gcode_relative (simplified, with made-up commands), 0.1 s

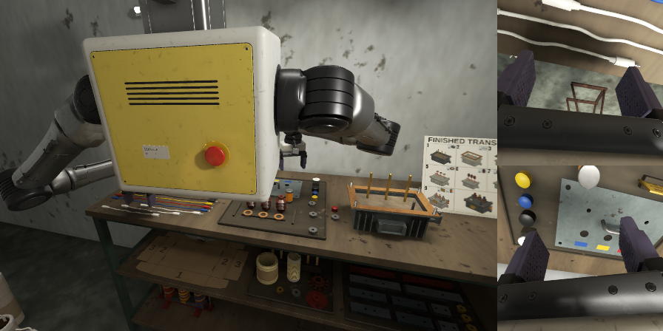R 530 -157 163, -1 0 -100, -34 94 0, 82. L 311 440 60, 0 0 -100, 0 -100 0, 94. Base. Camera -451 -207 573, 90 22 -38, 22 -97 -4

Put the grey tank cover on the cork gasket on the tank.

T1 G91 G1 X10.4 Y19.1 Z-8.7 A0.1 B0.0 C-3.9 S81.9
